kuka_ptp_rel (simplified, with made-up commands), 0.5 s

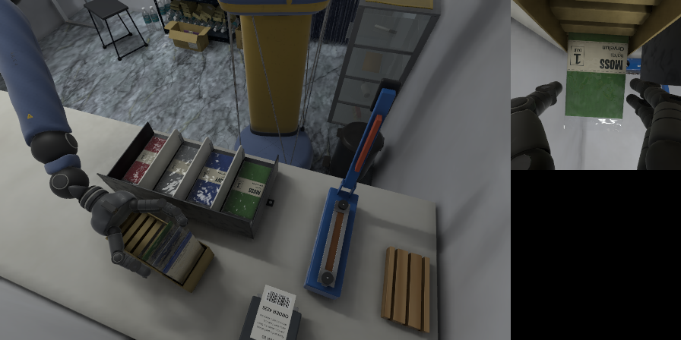R joints 76 52 -111 83 7 31 -18, 926 -225 153, 39 86 -33, -91 41 0, 113, tips 0 -69 177, 15 67 178, -15 67 179. Torso joints 832. Base. Camera 1087 40 756, -53 -9 -84, -9 100 -5

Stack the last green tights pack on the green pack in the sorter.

PTP_REL {A1 -0.25, A2 0.03, A3 0.44, A4 -0.03, A5 -0.34, A6 0.02, A7 -0.21}
GRIP(87.3)
SET_thumb({thumb_x 0.0, thumb_y 15.7, thumb_z 0.0})
SET_index({index_x 0.0, index_y -12.1, index_z 0.1})
SET_middle({middle_x 0.0, middle_y -11.3, middle_z 0.0})
